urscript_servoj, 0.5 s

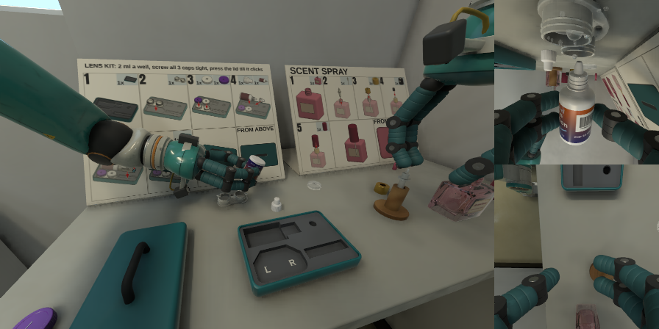R joints 102 100 -87 142 96 -75 60, 313 -289 131, -1 0 -100, 100 6 -1, 32, tips 0 -25 145, 12 24 147, -12 24 147. L joints 108 35 -127 83 -127 -46 121, 467 -95 66, -13 -95 -27, 99 -14 0, 26, tips 0 21 145, 12 -21 146, -12 -22 146. Torso joints 445. Base. Head -14 26. Camera 194 -23 216, 87 -22 -44, -25 -97 0
servoj([1.7859, 1.7427, -1.5180, 2.4739, 1.6838, -1.3095, 1.0446]) # right
rq_move(190) # right
set_thumb([0.000, -0.025, 0.145]) # right
set_index([0.012, 0.024, 0.147]) # right
set_middle([-0.012, 0.024, 0.147]) # right
servoj([1.8768, 0.6035, -2.2207, 1.4455, -2.2152, -0.8017, 2.1182]) # left
rq_move(203) # left
set_thumb([0.000, 0.021, 0.145]) # left
set_index([0.012, -0.021, 0.146]) # left
set_middle([-0.012, -0.022, 0.146]) # left
set_torso([0.445])
set_base([0.000, 0.000, 0.0000])
set_head([-0.2487, 0.4503])

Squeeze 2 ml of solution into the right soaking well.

set_thumb([0.000, -0.026, 0.146]) # right
rq_move(232) # left
set_thumb([0.000, 0.009, 0.140]) # left
set_index([0.012, -0.012, 0.143]) # left
set_middle([-0.012, -0.012, 0.143]) # left
set_head([-0.2490, 0.4485])
